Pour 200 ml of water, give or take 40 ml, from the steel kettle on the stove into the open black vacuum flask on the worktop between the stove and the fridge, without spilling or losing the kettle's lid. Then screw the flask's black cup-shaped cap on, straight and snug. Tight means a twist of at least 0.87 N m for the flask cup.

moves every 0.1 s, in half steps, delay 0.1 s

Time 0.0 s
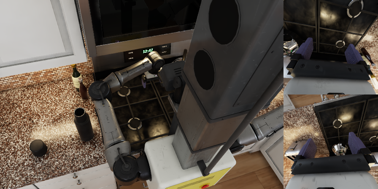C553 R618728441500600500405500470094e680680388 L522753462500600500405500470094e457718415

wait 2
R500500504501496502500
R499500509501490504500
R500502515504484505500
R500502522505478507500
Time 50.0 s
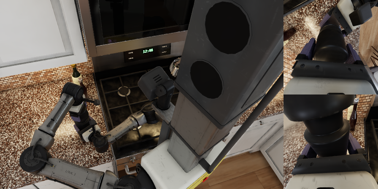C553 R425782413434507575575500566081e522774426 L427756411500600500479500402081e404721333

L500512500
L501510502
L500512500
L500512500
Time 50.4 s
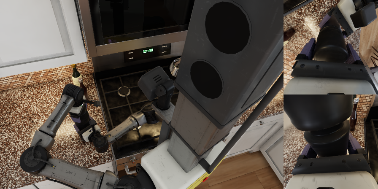C553 R425782413434507575575500566081e522774426 L427759411500600500479500402081e404722333

L500512500
L500510500
L502506499
hold
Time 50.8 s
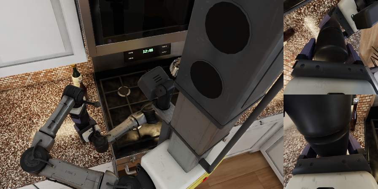C553 R425782413434507575575500566081e522774426 L427760411500600500479500402081e404723333

hold
L503506501499520498500
L502506499500556500500
L502506499500582500500
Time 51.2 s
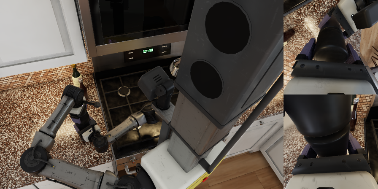C553 R425782414434507575575500566081e522774426 L427760411500600500470500405081e404723333

L502506499500592500500
L503504501500594500500
L503504501500594500500
L503506501500594500500
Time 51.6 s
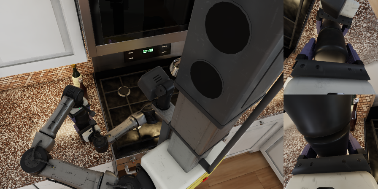C553 R425782414434507575575500566081e522774426 L427760411500600500419500442081e404725334

L502506499500594500500
L502504499500594500500
L502504499500594500500
L503504501500594500500
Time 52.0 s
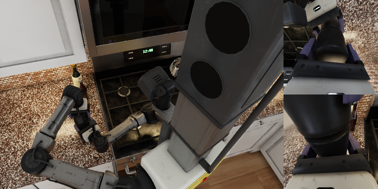C553 R425782414434507575575500566081e522774426 L427760411500600500400500503081e404726334

L503506501500594500500
L503506501500594500500
L502506499500594500500
L502506499500594500500
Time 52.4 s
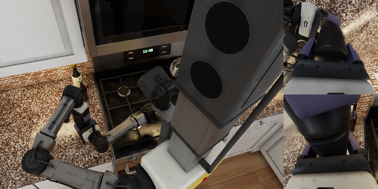C553 R425782414434507575575500566081e522774426 L427761411500600500423500564081e404727334

L504506500500594500500
L504506500500594500500
L504506500500594500500
L502506499500594500500
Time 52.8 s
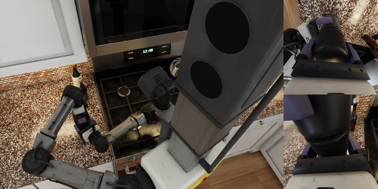C553 R425782414434507575575500566081e522774426 L427761411500600500477500597081e404728334

L502506499500596500500
L502506499500594500500
L504506499500594500500
L504506500500594500500
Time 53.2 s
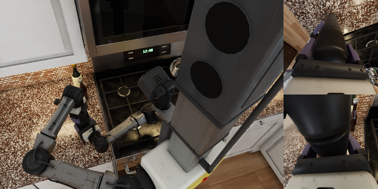C553 R425782414434507575575500566081e522774426 L426761411500600500542500591081e404729334

L504506500500594500500
L502506499500594500500
L504506499502594499500
L504506499502596499500
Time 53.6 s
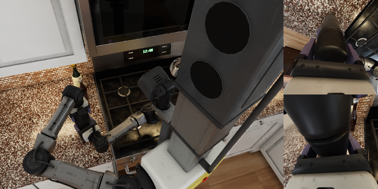C553 R425782413434507575575500566081e522774426 L427761411500600500589500547081e404730334

L504506499500590500513
L503506501500562500500
R501502502
hold
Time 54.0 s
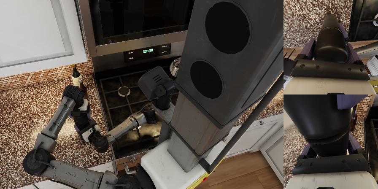C553 R425782414434507575575500566081e522774426 L427761411500600500600500497084e404731335

hold
L500498500
L502496499500498500500
L502496499500468500500
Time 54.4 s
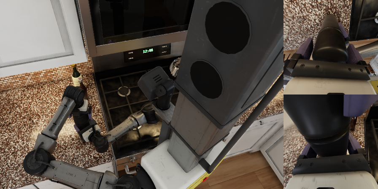C553 R425782414434507575575500566081e522774426 L427762411500600500600500497094e404731334

L500498500500430500500
L500500500500408500500
L500500500500404500500
L500500500500404500500
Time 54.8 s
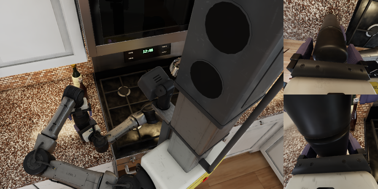C553 R425782414434507575575500566081e522774426 L427761411500600500590500544094e404731335

L500500500500404500500
L503500501500404500500
L503500501500406500500
L500500500500406500500
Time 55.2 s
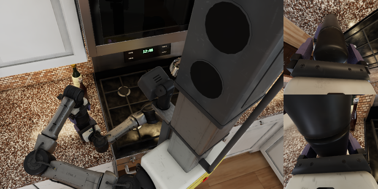C553 R425782414434507575575500566081e522774426 L427761411500600500542500591094e404732335

L500502500500404500500
L500502500500404500500
L502500499500406500500
L500500500500406500500
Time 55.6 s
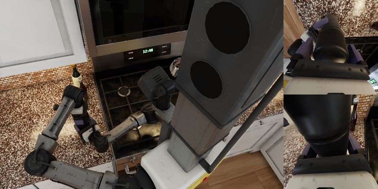C553 R425782414434507575575500566081e522774426 L427761411500600500476500597094e404733335

L500500500500404500500
L500500500500424500460
L502500499500460500460
L500500500500490500460
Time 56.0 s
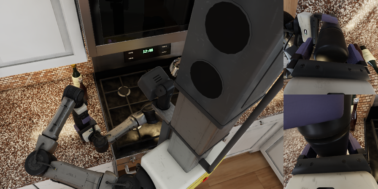C553 R425782414434507575575500566081e522774426 L427761411500600500427500568094e404734335

L500500500500500500500
hold
L502500499500500500460
L502502499500500500490
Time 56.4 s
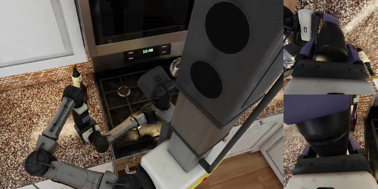C553 R425782413434507575575500566081e522774426 L427761411500600500426500567081e404734335

L502504499500500500490
L500504500500500500490
hold
L502506499
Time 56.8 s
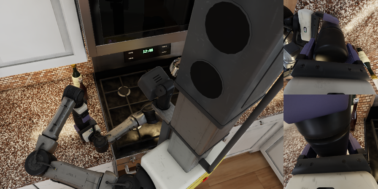C553 R425782413434507575575500566081e522774426 L427761411500600500426500567080e404734335

hold
hold
hold
hold
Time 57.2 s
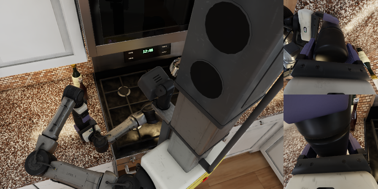C553 R425782413434507575575500566081e522774426 L427761411500600500426500567080e404734335

hold
L502506499500516500500
L502508499500542500500
L502506499500564500500
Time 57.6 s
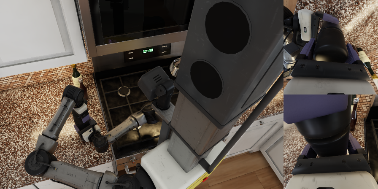C553 R425782413434507575575500566081e522774426 L427761411500600500431500572080e404734335

L502506499500572500500
L502508499500574500500
L502508499500572500500
L502508499500572500500
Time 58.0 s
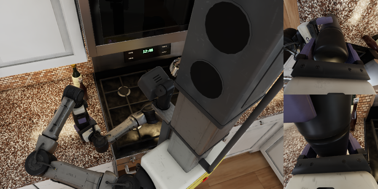C553 R425782414434507575575500566081e522774426 L427761411500600500473500596080e404734335

L502508499500574500500
L502508499500564500500
L502508499500544500500
L502508499500530500500
